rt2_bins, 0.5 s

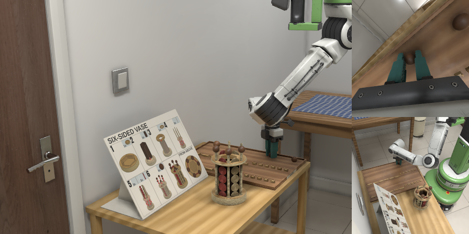R 616 -119 22, 0 0 -100, -81 59 0, 23. Base. Camera 29 1780 774, 47 -84 -28, -88 -48 -3

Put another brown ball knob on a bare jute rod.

0 129 138 164 128 128 133 201 128 128 128
